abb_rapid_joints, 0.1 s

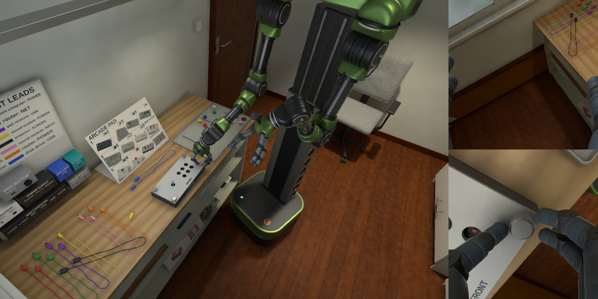R joints -9 1 75 -34 -50 -122, 494 -199 65, -3 0 -100, -84 54 2, 29, tips 0 -24 146, 12 22 147, -12 22 147. L joints 0 8 133 34 -98 69, 597 166 522, 85 5 -53, -16 -93 -34, 126, tips 0 75 145, 12 -75 147, -12 -74 146. Torso joints 825. Base. Camera 1092 574 1184, -49 -50 -72, -76 65 7
T_ROB_R: MoveAbsJ [-9.4,0.6,74.9,-33.7,-50.1,-122.3], vmax, fine, tool0;
T_ROB_R: g_MoveTo 28.8;
T_ROB_R: Set_thumb [0.0,-23.6,145.7];
T_ROB_R: Set_index [11.5,22.1,146.5];
T_ROB_R: Set_middle [-11.5,22.5,146.9];
T_ROB_L: MoveAbsJ [-0.1,8.3,132.8,34.3,-97.8,68.8], vmax, fine, tool0;
T_ROB_L: g_MoveTo 126.1;
T_ROB_L: Set_thumb [0.0,75.1,145.3];
T_ROB_L: Set_index [11.5,-74.5,146.6];
T_ROB_L: Set_middle [-11.5,-74.3,146.1];
Set_torso [825.1];
Set_base [0.0,0.0,0.0];

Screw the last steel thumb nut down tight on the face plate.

T_ROB_R: MoveAbsJ [-4.4,-2.0,77.6,-9.6,-36.6,-164.9], vmax, fine, tool0;
T_ROB_R: g_MoveTo 28.7;
T_ROB_R: Set_thumb [0.0,-23.6,145.6];
T_ROB_R: Set_index [11.5,22.2,146.4];
T_ROB_R: Set_middle [-11.5,21.8,146.9];
T_ROB_L: Set_thumb [0.0,74.5,145.2];
T_ROB_L: Set_index [11.5,-74.4,146.7];
T_ROB_L: Set_middle [-11.5,-74.3,146.2];
Set_base [0.1,0.1,0.0];
